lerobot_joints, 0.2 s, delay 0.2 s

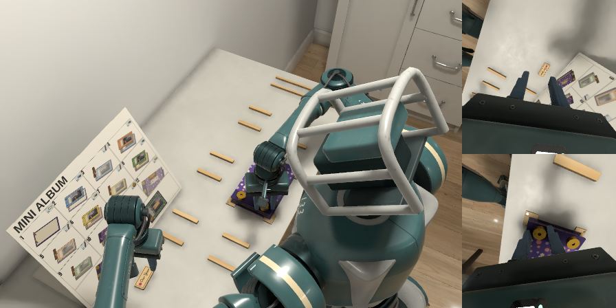R joints 82 26 -94 125 -100 87 141, 306 -48 40, 0 1 -100, 66 75 0, 33. L joints 116 80 -100 126 -77 101 -5, 331 331 181, -1 0 -100, 78 63 0, 40. Torso joints 329. Base. Camera -154 524 1149, 46 -44 -77, -70 -71 0
{"right_j1.pos": 82.2, "right_j2.pos": 26.3, "right_j3.pos": -94.2, "right_j4.pos": 124.8, "right_j5.pos": -100.0, "right_j6.pos": 87.4, "right_j7.pos": 140.7, "right_grip.pos": 30, "left_j1.pos": 116.2, "left_j2.pos": 80.2, "left_j3.pos": -100.2, "left_j4.pos": 126.0, "left_j5.pos": -76.9, "left_j6.pos": 100.5, "left_j7.pos": -4.6, "left_grip.pos": 37, "t1.pos": 328.9, "forward.pos": 0.0, "left.pos": 0.0, "turn_left.pos": 0.0}

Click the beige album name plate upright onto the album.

{"right_j1.pos": 86.0, "right_j2.pos": 29.4, "right_j3.pos": -92.7, "right_j4.pos": 127.1, "right_j5.pos": -95.4, "right_j6.pos": 88.0, "right_j7.pos": 135.2, "right_grip.pos": 30, "left_j1.pos": 112.0, "left_j2.pos": 77.8, "left_j3.pos": -100.1, "left_j4.pos": 124.4, "left_j5.pos": -79.7, "left_j6.pos": 97.4, "left_j7.pos": -32.6, "left_grip.pos": 69, "t1.pos": 327.2, "forward.pos": 0.1, "left.pos": -0.1, "turn_left.pos": 0.0}
